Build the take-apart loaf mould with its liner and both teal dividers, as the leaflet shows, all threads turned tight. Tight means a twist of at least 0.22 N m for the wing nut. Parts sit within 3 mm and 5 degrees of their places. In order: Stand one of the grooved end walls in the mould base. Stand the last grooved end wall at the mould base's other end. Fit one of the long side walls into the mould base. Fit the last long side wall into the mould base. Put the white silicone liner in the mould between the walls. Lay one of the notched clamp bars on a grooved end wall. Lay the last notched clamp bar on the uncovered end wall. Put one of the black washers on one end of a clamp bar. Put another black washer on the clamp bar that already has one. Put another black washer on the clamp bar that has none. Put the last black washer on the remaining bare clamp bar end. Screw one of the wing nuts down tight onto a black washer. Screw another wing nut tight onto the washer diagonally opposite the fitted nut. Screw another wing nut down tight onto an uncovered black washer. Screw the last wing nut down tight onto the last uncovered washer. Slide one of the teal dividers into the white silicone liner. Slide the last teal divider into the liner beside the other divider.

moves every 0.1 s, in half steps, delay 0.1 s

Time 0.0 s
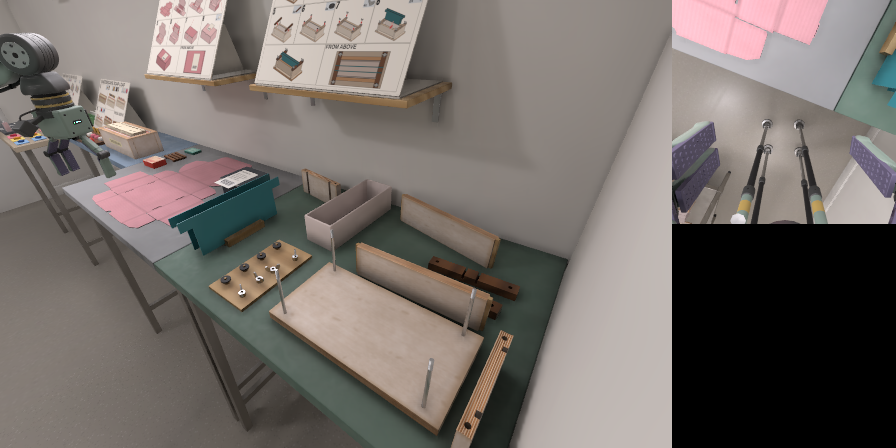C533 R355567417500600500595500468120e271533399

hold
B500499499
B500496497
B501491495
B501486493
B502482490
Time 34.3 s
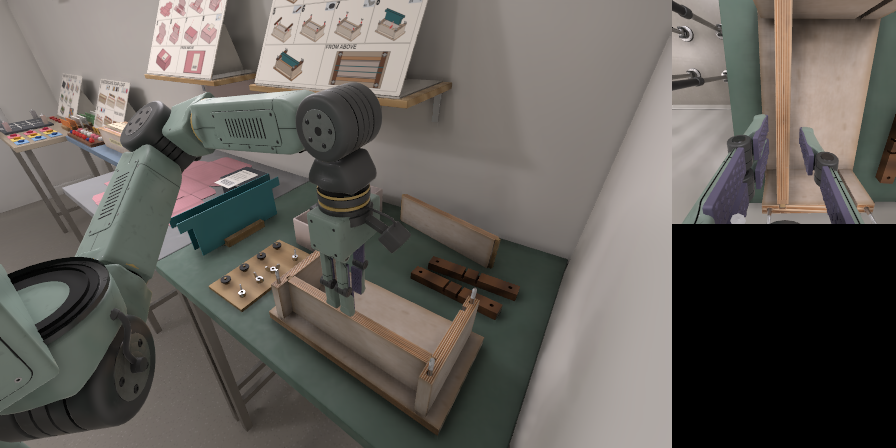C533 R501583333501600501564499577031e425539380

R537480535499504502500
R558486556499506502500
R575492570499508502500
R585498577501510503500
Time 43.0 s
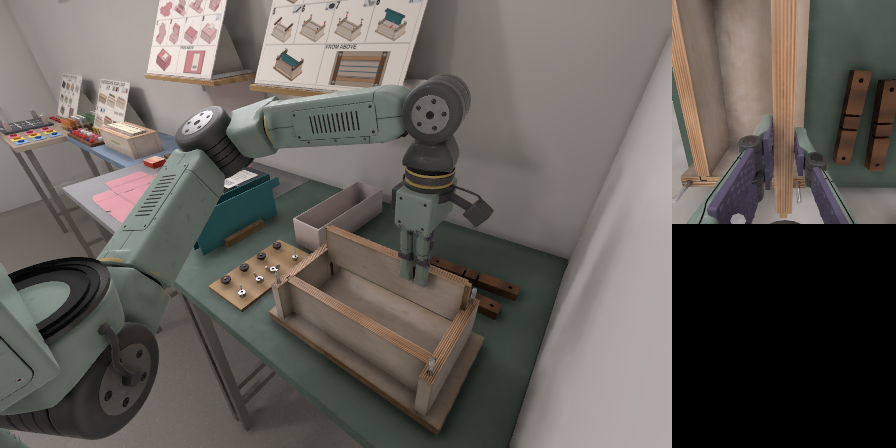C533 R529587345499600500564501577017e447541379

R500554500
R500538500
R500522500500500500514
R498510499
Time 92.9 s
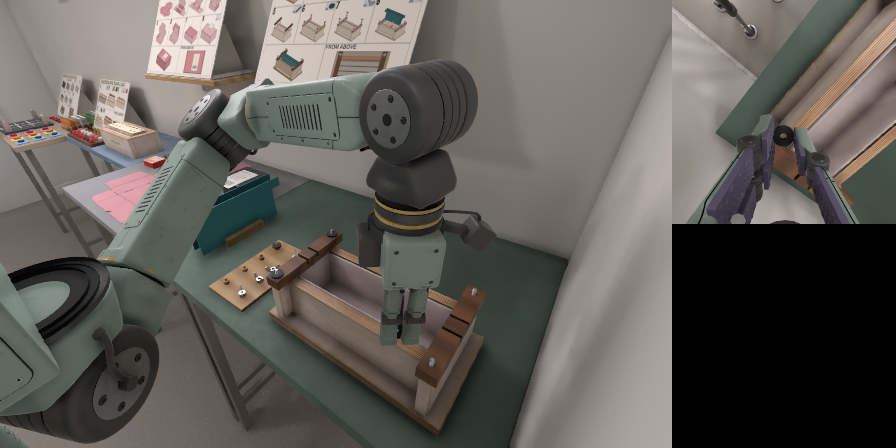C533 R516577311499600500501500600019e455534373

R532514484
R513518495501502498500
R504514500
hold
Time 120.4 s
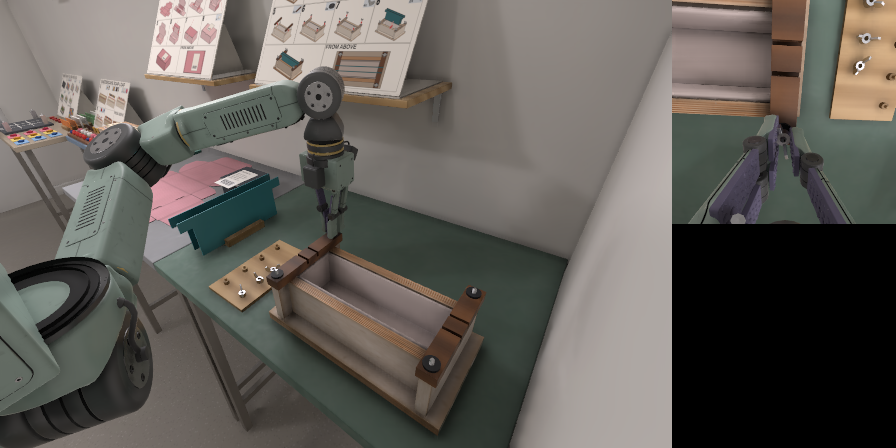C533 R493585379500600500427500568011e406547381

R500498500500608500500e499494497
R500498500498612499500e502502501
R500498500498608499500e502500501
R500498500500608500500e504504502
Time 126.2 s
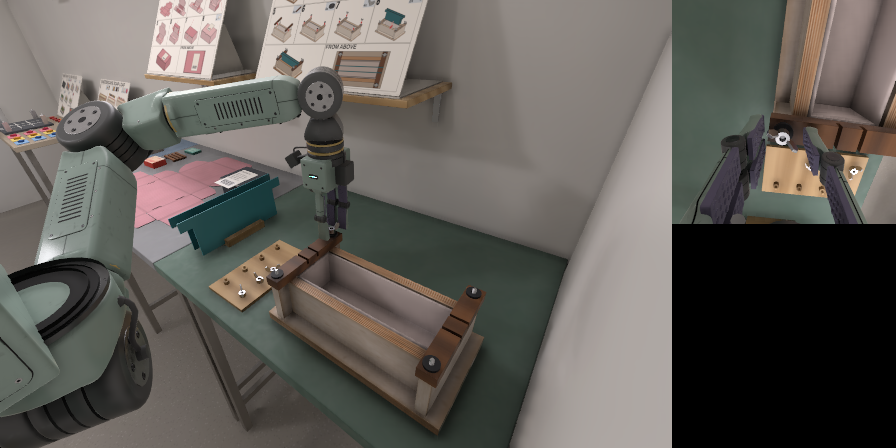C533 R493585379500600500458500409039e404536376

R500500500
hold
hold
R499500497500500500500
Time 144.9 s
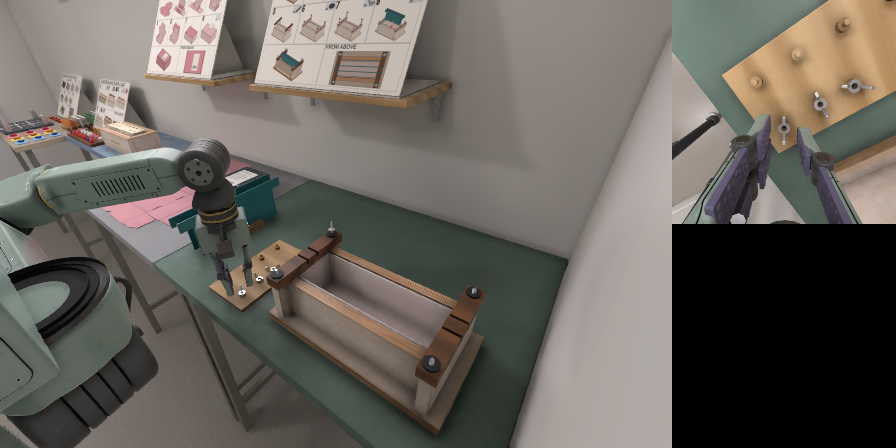C533 R445608367499600500594501533026e357558352

R500520500
R500508500
hold
hold
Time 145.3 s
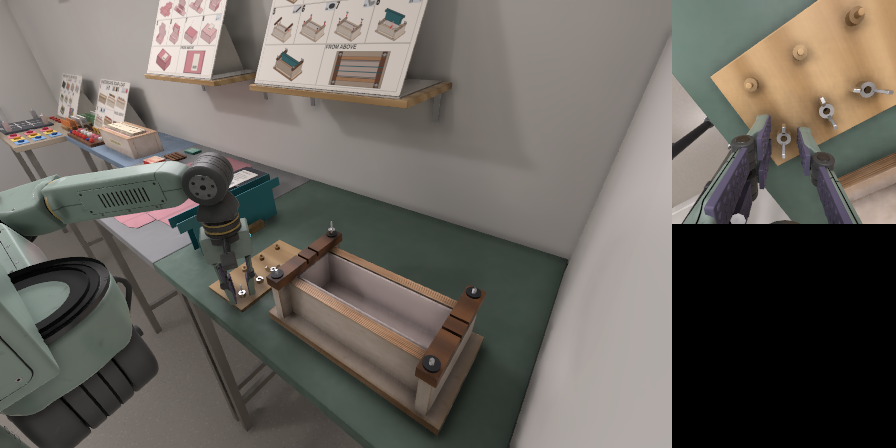C533 R445613367500600500594500533026e357561352

R500500500500500500474
hold
hold
hold
hold
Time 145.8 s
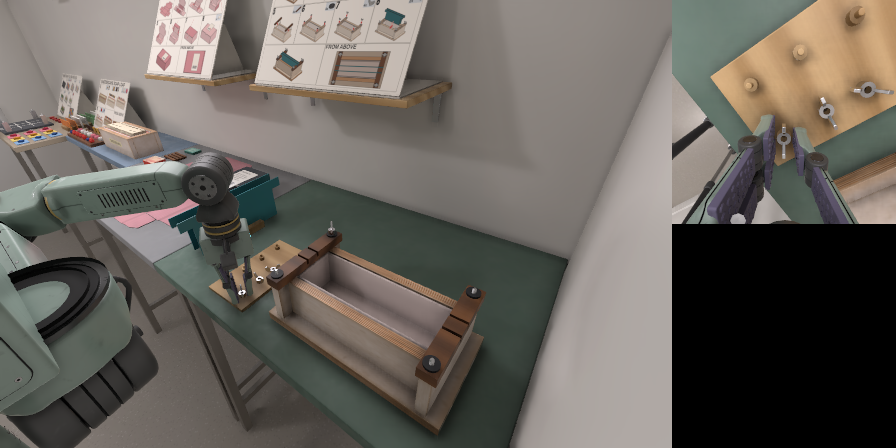C533 R445613367500600500594500533013e357561352

hold
hold
hold
hold
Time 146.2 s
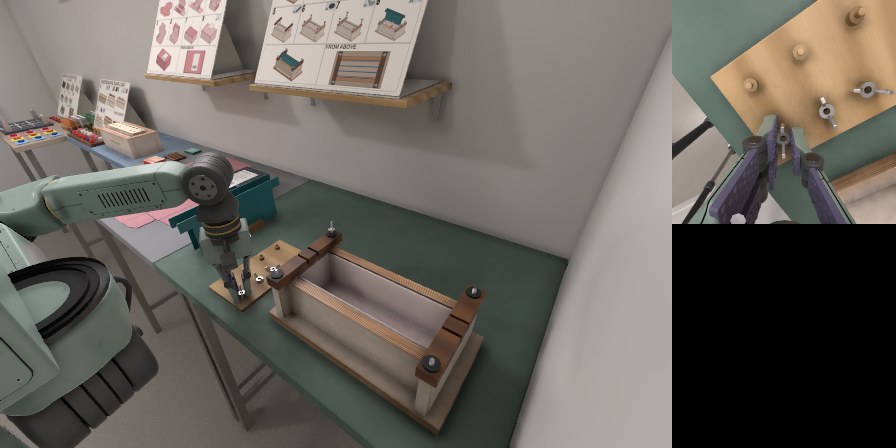C533 R445613367500600500594500533011e357561352

hold
Re500514504
Re503538512
Re509558519
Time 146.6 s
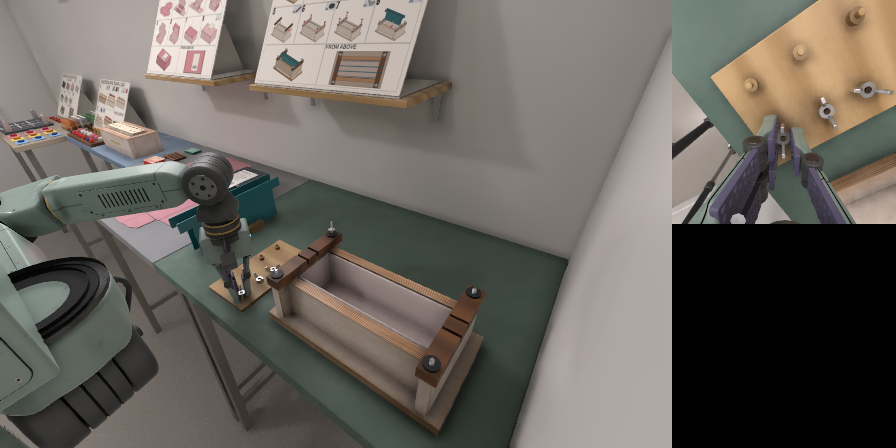C533 R445613367500600500594500533011e357562353

Re512562521
Re512560521
Re514558517
R502492496500496500500
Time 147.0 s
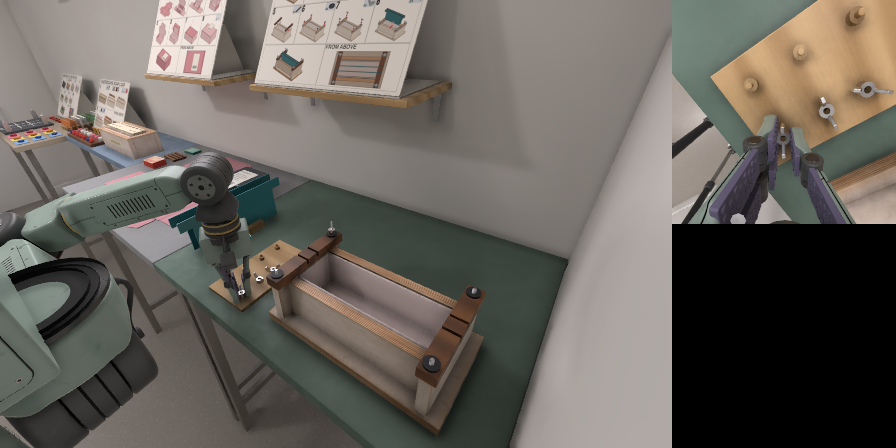C533 R445613367500600500594500533011e359576357

R504480491502488501500e504476506
R511462481502474501500e500430500
R519446469502458501500e510408502
R527428455502440501500e520396505
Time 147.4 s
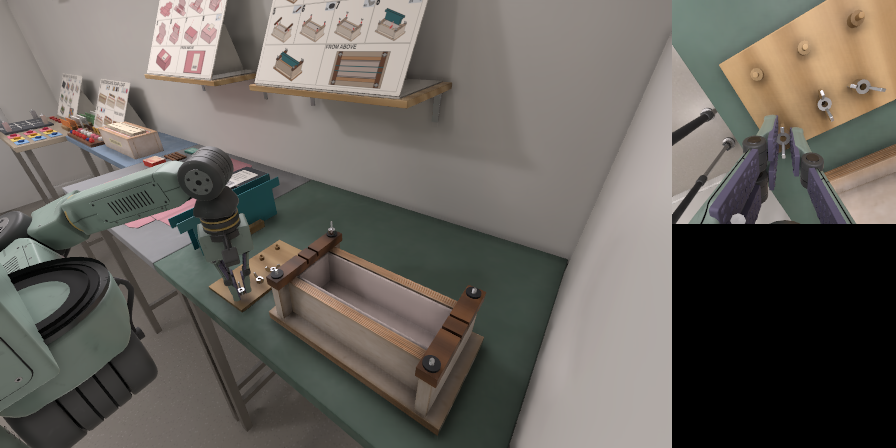C533 R447608364499600501590500543011e360572358

R535414444503424499500e529382498
R542414438501418498500e535372486
R550418435501414498500e550380488
R563434436501416498500e570418519
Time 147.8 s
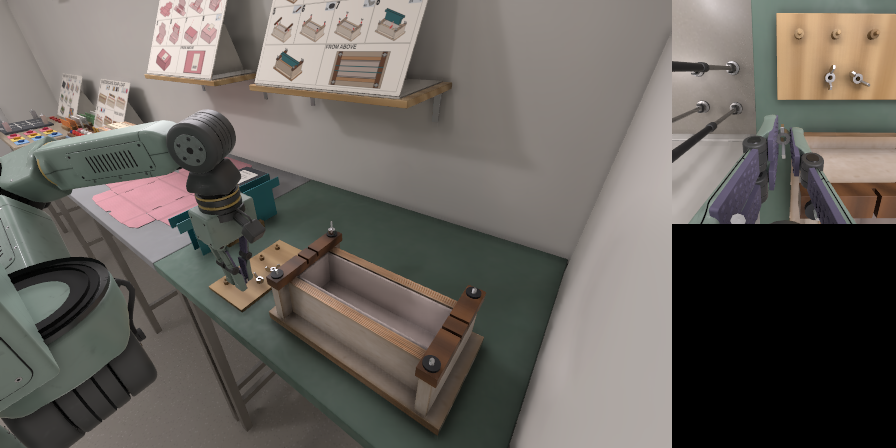C533 R453593355498600503563499578011e366546357

R574456440499422497500e594456550
R587476441498424495500e610468558
R598486437498420495500e627466550
R606488433500418496500e642464542
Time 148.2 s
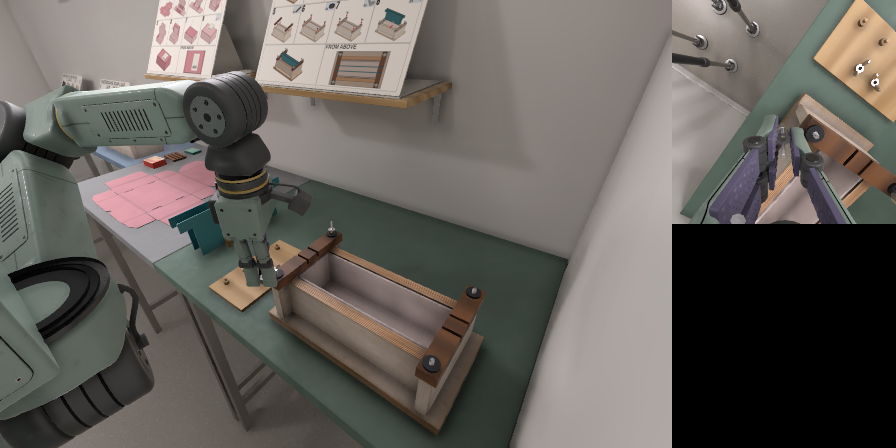C533 R467581341497600503506497600011e386532365

R608490433500420496500e643472529
R610492434498420495500e644482518
R610492434498418495500e646490508
R605494436500422496500e641502501
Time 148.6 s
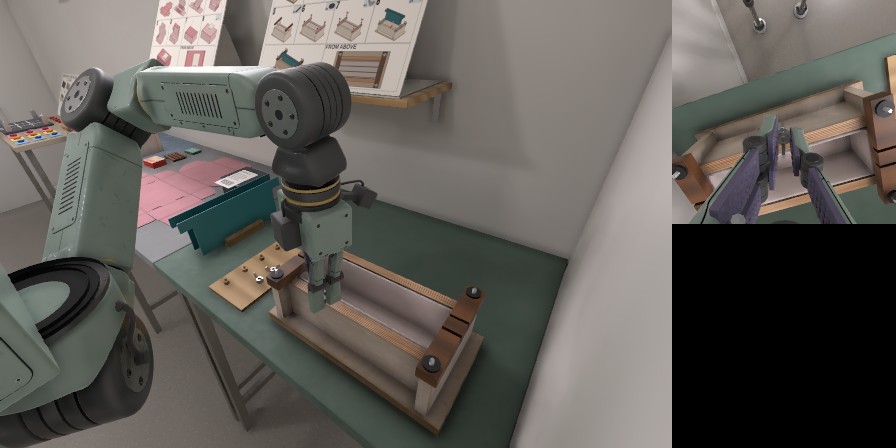C533 R494578325498600502440498580011e418525372

R601496439500424496500e639516496
R586498447497436497500e614520491
R573498457497446497500e594520488
R557504467499458497500e573522490
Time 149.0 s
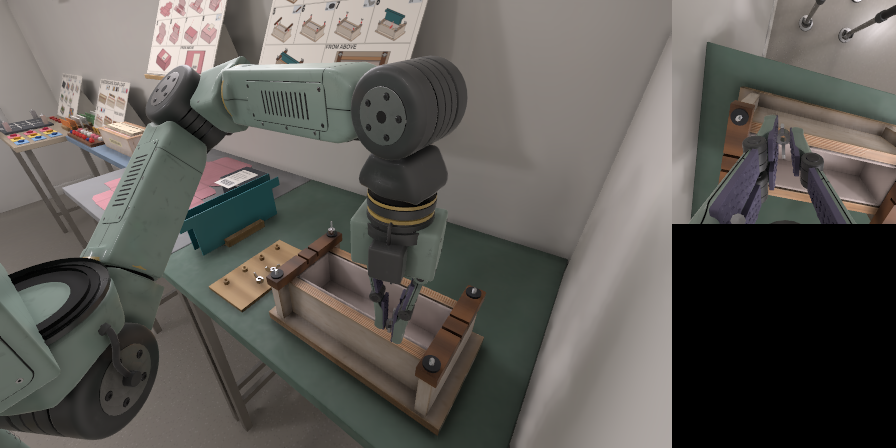C533 R515577312499600501407499537011e448526371

R540510476499470497500e554524494
R524514487499482497500e537528502
R509518495e521526507
Re508516506
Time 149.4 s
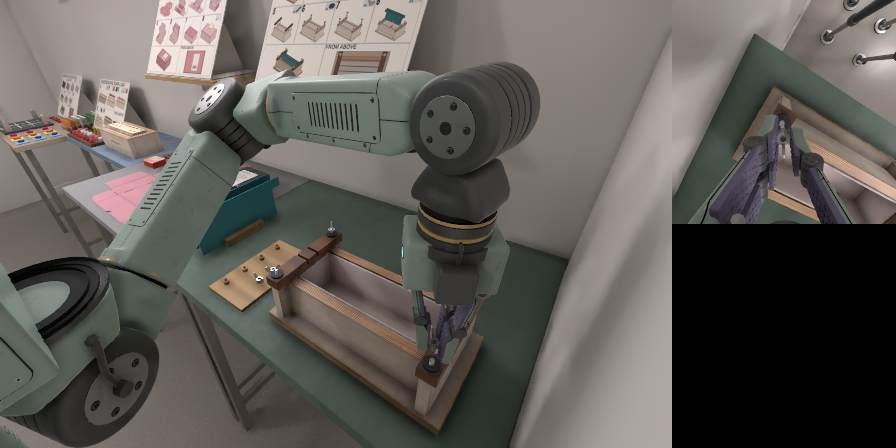C533 R524578307500600500401500514011e460531369

R500504500500500500500
hold
hold
R498506499e505510503
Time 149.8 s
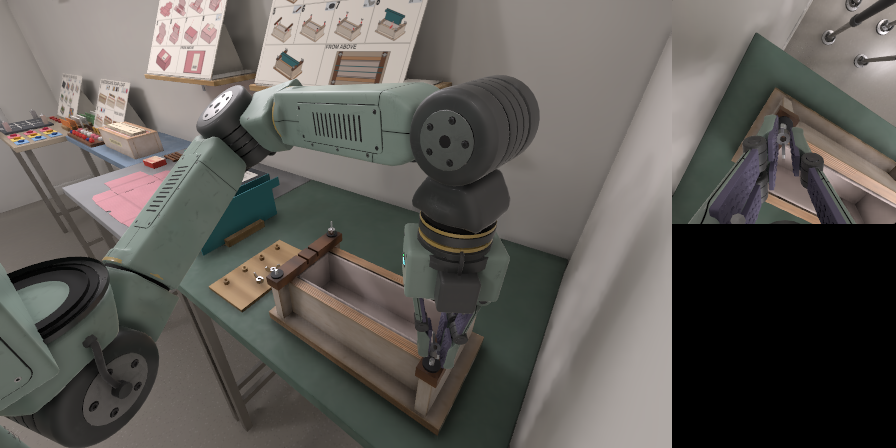C533 R524580306500600500401500513011e462533370

R498512499e513522506
R500514500e515526507
R500512500e513524506
R500510500e507514503
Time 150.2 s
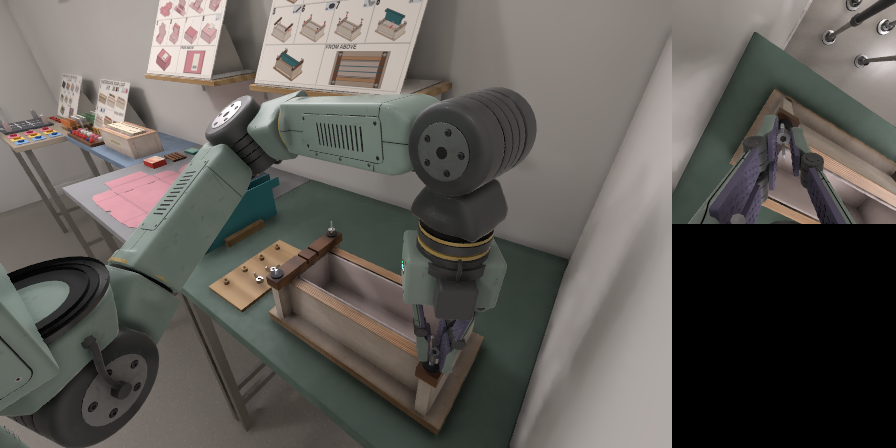C533 R524582306500600500401500513011e463537371

R498508499e504506500
R498506499
R500506500500508500500
R502502501500546500500
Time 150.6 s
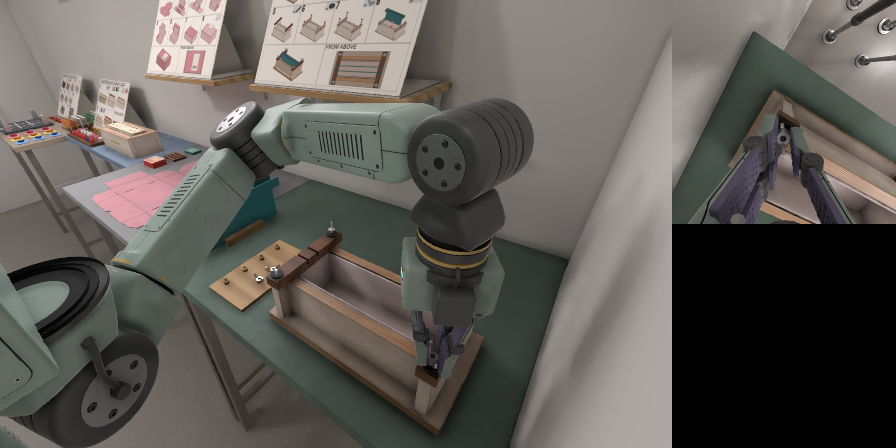C533 R524584306500600500401500514011e464539372

R501500503500586500500e514526504
R501500503500606500500
R501500503500608500500e516530503
R502500501500610500500e508512502
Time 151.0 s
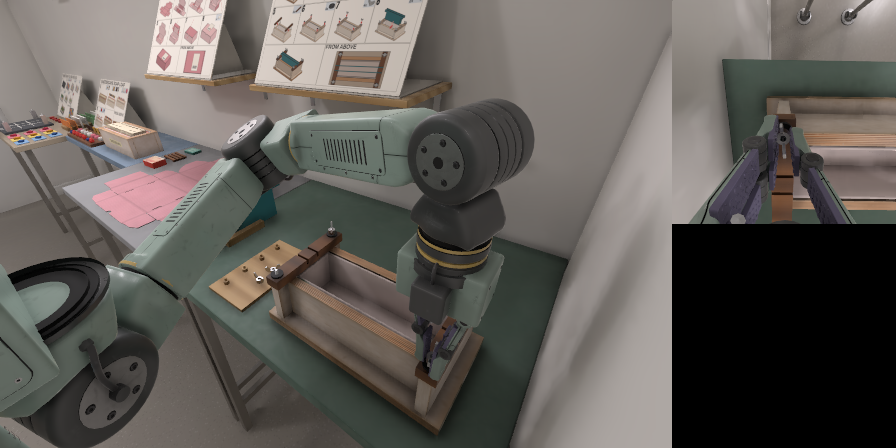C533 R524584306500600500422500563011e467545373

R502502501500608500500e504504500
R502500501500608500500e498496499
R501500503500610500500e501500498
R502500501500608500500e500500500
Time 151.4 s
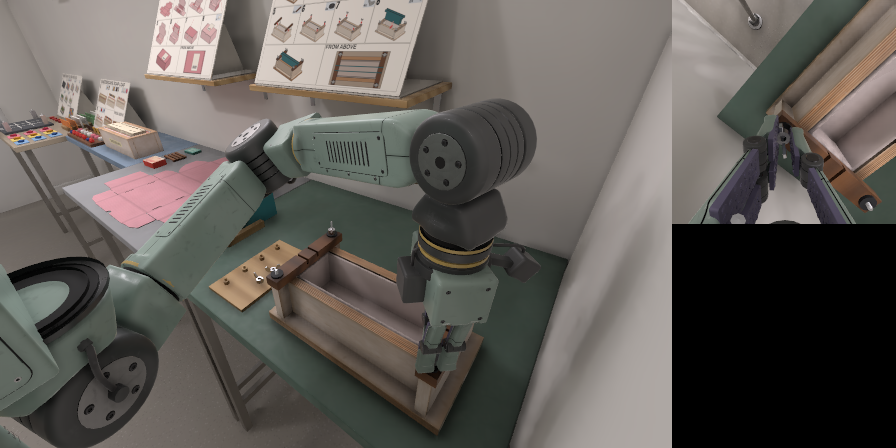C533 R524584306500600500505500600011e468546373

R502500501500608500500e498494499
R502500501500606500500e499502502
R502502501500608500500e497498501
R502500501500610500500e504506500
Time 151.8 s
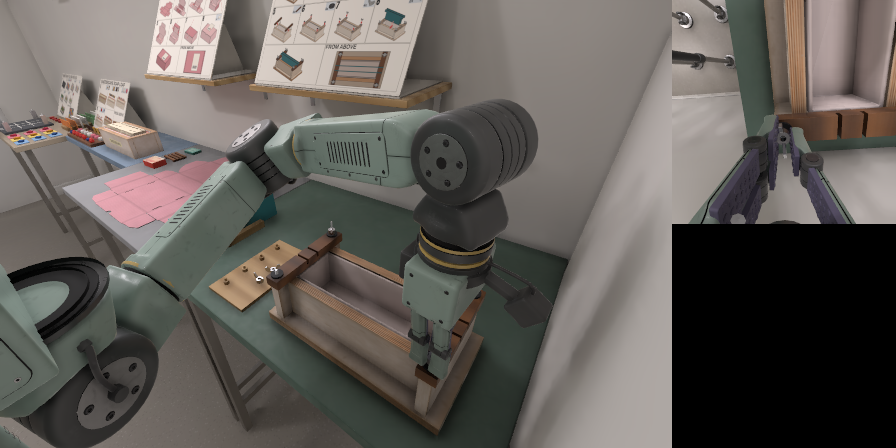C533 R524584306500600500577500564011e468546373

R502500501500606500500e502504501
R502500501500610500500e499502502
R502500501500610500500e500498500
R500500500500608500500e498496499
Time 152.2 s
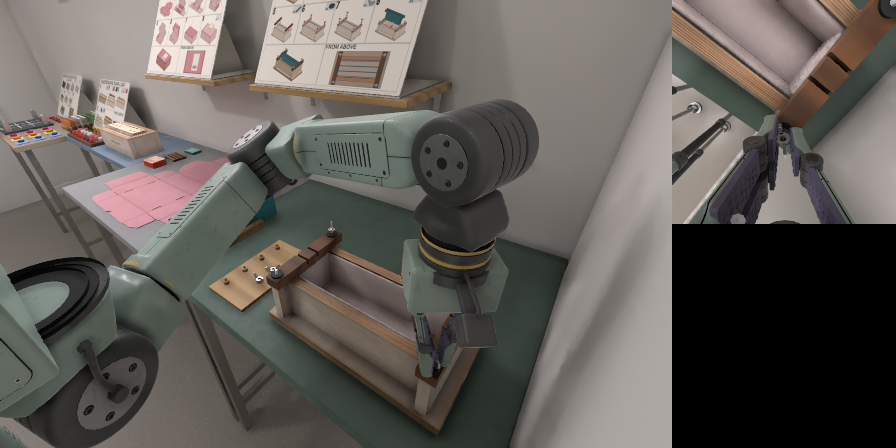C533 R525584306500600500599500486011e469547373

R500500500500608500500e500502500
R500500500500608500500e498496499
R500500500500610500500e500498500
R500500500500610500500e500498500
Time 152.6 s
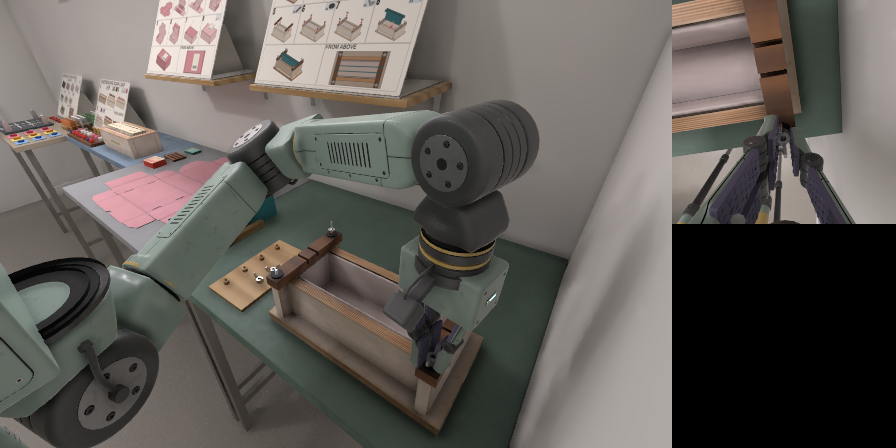C533 R524584306500600500557500418011e469546373

R500500500500610500500e496494500
R500500500500608500500e500502500
R500500500500602500500
R500500500500560500500
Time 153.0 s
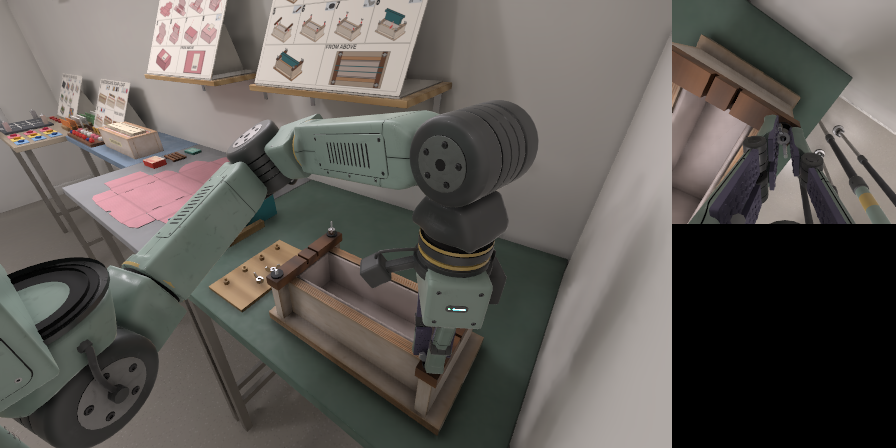C533 R524584306500600500479500402011e469546373

R502500501500522500500
hold
hold
R502500501500500500510
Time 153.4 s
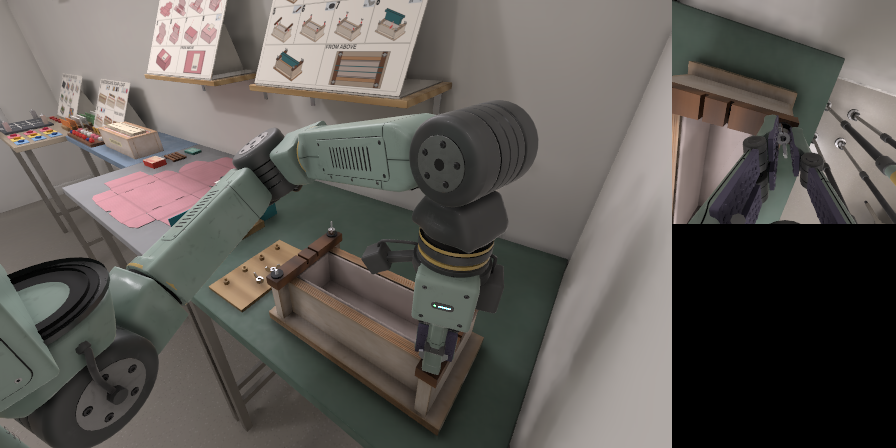C533 R524584306500600500461500408011e470550373

R500500500
R499500502
hold
R500500500500490500518
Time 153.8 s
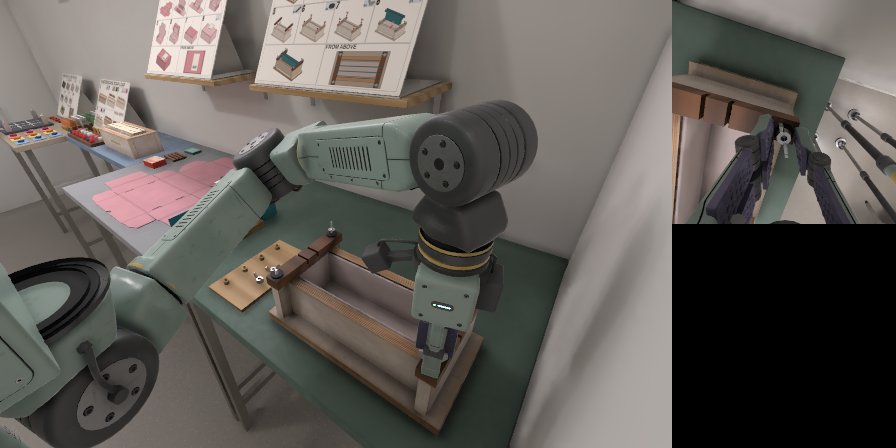C533 R524584306500600500461500408021e470550373

R501500498500450500500
R500500500500408500500e476454495
R500500500500390500500
R500500500500384500500
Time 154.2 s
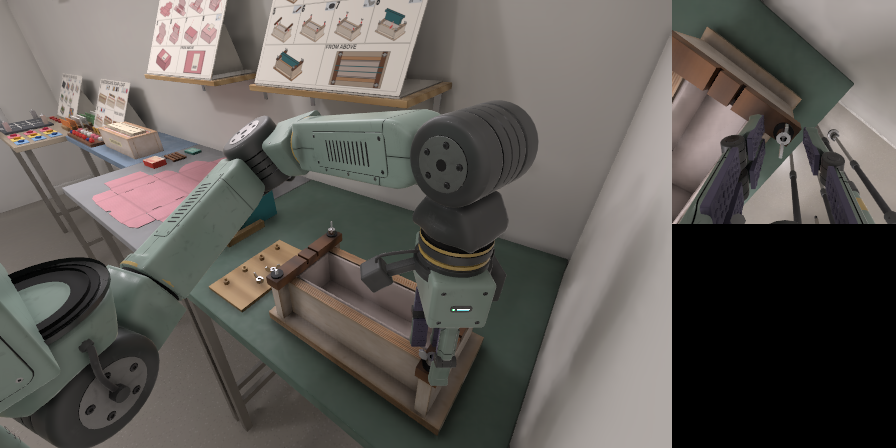C533 R524584306500600500496500400039e468545373

R502500501500386500500e485472495
R501500503500388500500e497498501
R500500500500386500500e499502502
R500500500501384498500e499504502
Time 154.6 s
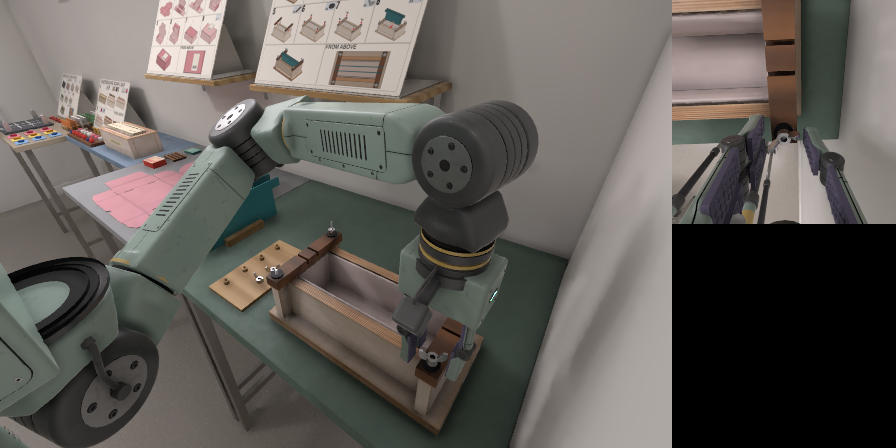C533 R524585306499600500581501441039e464538371

R500500500501384498500e497500501
R500500500500386500500e496494500
R499500502500384500500e499502502
R499500502500386500500e503510503
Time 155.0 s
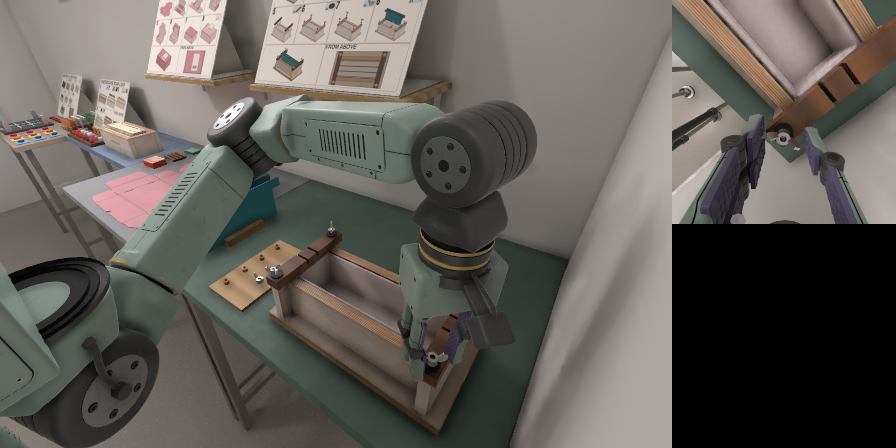C533 R524584306500600500597500525039e464538371

R500500500500386500500e498496499
R500500500500386500500e498496499
R500500500500386500500e499502502
R500500500500386500500e498498499
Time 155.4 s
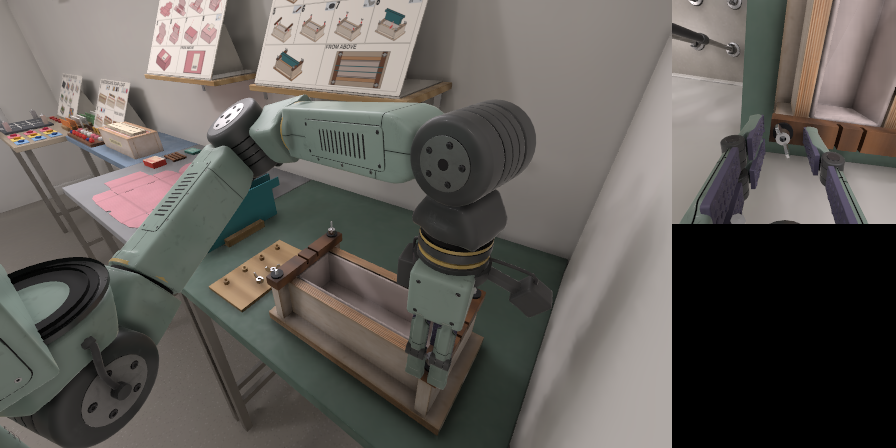C533 R524584306500600500543500590039e464538372

R500500500500386500500e502502501
R498500499500386500500e503508503
R498500499500384500500e498496499
R500500500502388501500e499496497
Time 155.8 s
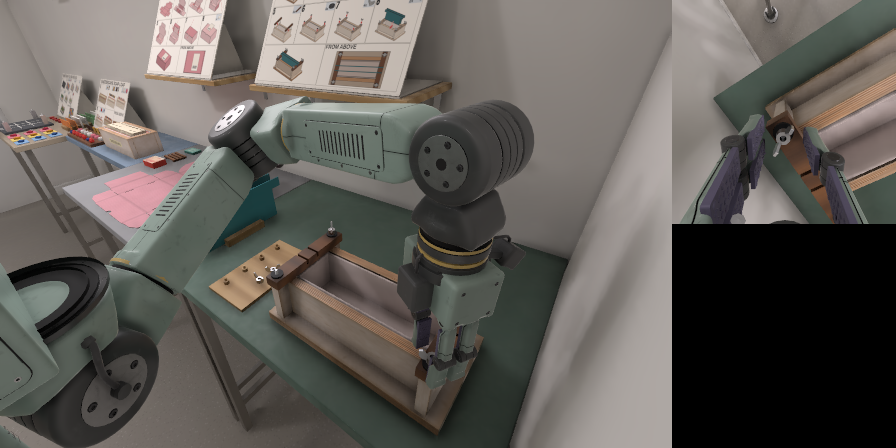C533 R524585306500600499458500591039e464539372

R500500500502384501500e501498498
R500500500500384500500e498498499
R498500499500386500500e501504503
R498500499500386500500e495488497
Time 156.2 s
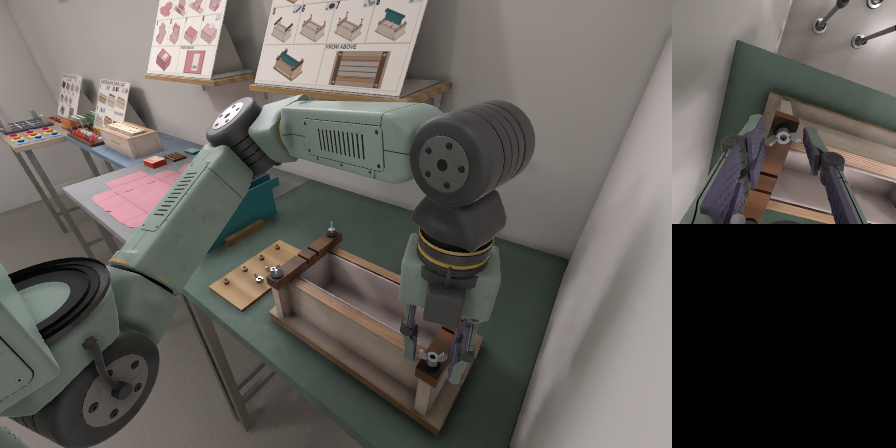C533 R524584306500600500403500525039e463538371

R501500498500386500500e483464490
R501500498500394500461e480460486
R500500500500434500500
R501500503500478500500
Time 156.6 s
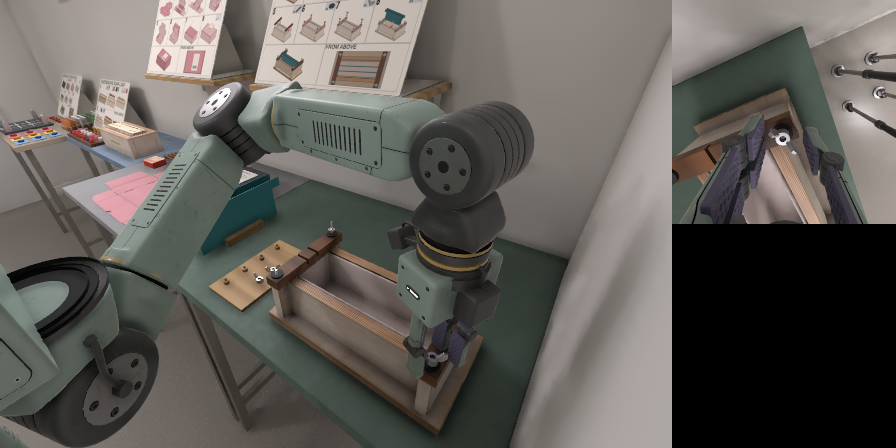C533 R524585306500600500414500449037e461532370

hold
R500500500500500500500
hold
hold
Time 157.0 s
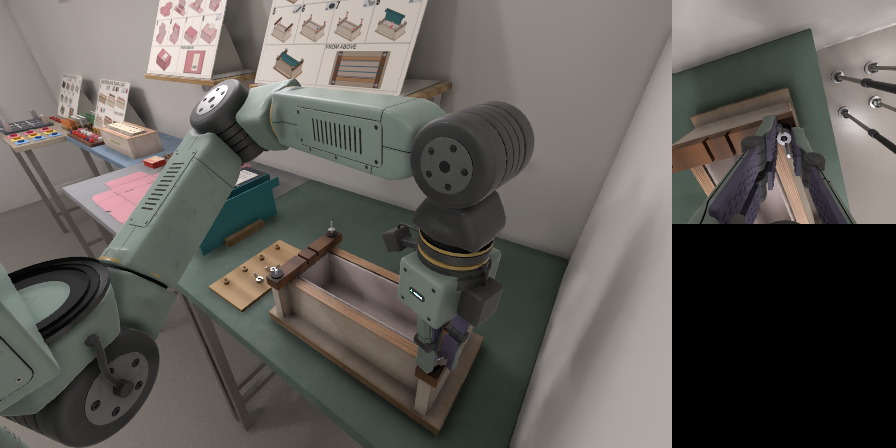C533 R524585306500600500417500445012e460531369

hold
hold
hold
hold
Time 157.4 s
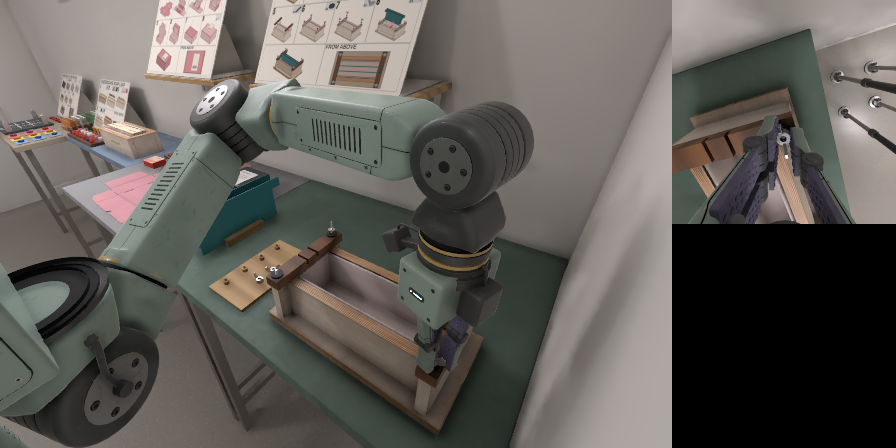C533 R524585306500600500416499445011e460531369

hold
R500498500500548500500
R499498502500594500500e526550516
R499498502500608500500
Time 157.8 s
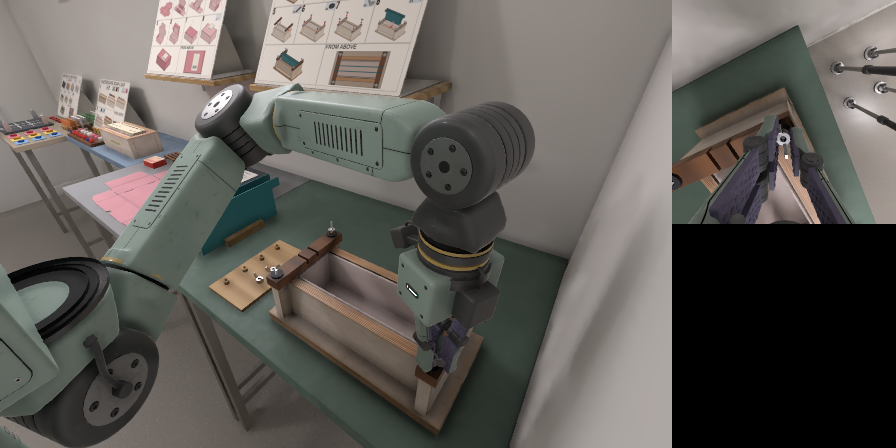C533 R524585306499600500406499467011e461533370

R499498502500612500500
R499498502498614499500
R499498502498610499500e518534504
R499498502500612500500e510520502
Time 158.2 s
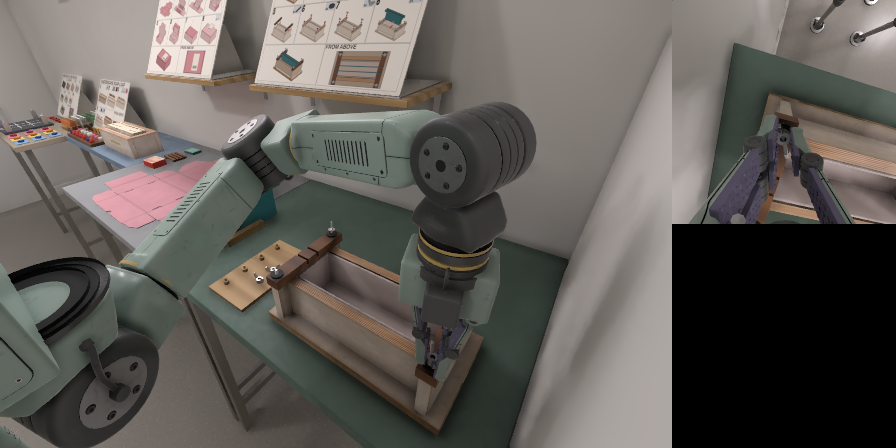C533 R524585306499600500413499549011e467544373

R500498500500612500500e499502502
R500498500498610499500e496494500
R500498500498610499500e497498501
R500498500500610500500e497496501
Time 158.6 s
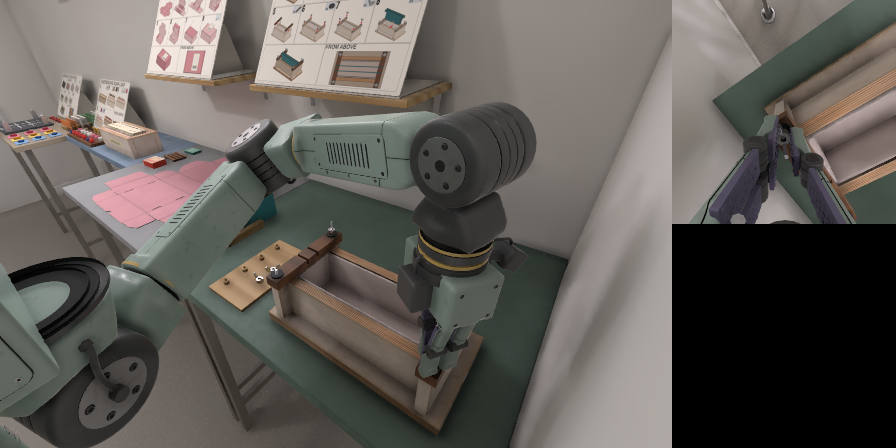C533 R524585306500600500480500598011e468546373

R500498500500612500500e502504501
R500498500500612500500e500500500
R500498500499612502500e499502502
R500498500499610502500e499502502
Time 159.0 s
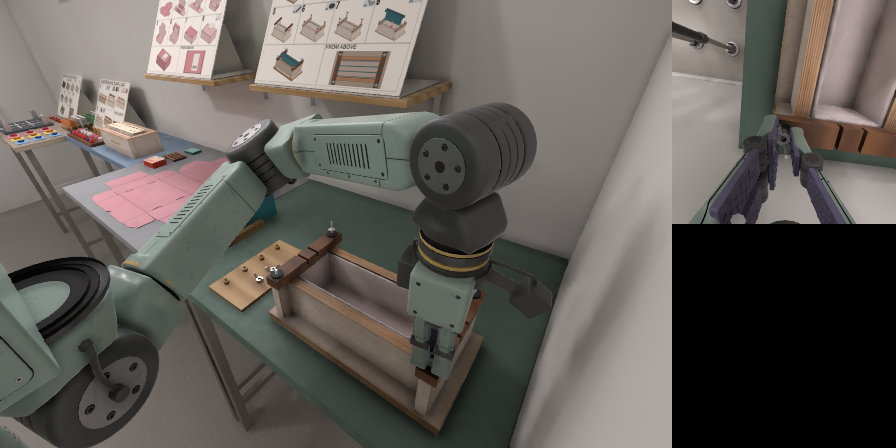C533 R524585306500600500552500585011e468546373

R500498500500610500500e500500500
R500498500500610500500e502504501
R500498500499608502500e500498500
R500498500499614502500e503502499
